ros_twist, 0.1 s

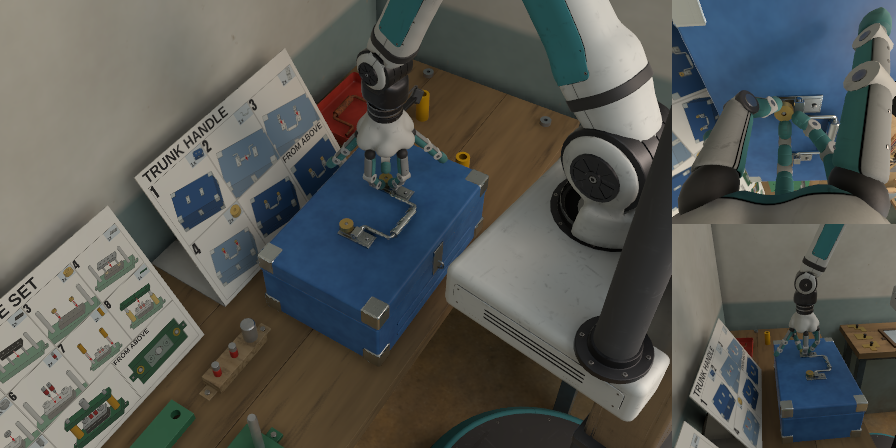R 472 -24 181, 0 -1 -100, -67 74 0, 20, tips 0 -18 146, 103 -34 138, 11 14 146, -10 16 146, -99 -32 140. Base. Camera -197 744 1213, 48 -45 -75, -73 -68 -5

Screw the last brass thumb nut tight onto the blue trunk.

twist: {linear: {x: -0.001, y: 0.002, z: -0.008}, angular: {x: -0.01, y: -0.03, z: -1.92}}
gripper: {position: 0.005}
thumb: {thumb_x: 0.000, thumb_y: 0.000, thumb_z: 0.000}
index: {index_x: 0.000, index_y: 0.000, index_z: 0.000}
middle: {middle_x: -0.010, middle_y: -0.001, middle_z: 0.000}
ring: {ring_x: 0.001, ring_y: -0.011, ring_z: 0.000}
little: {little_x: 0.000, little_y: 0.000, little_z: 0.000}
cmd_vel: {linear: {x: 0.000, y: 0.000}, angular: {z: 0.00}}
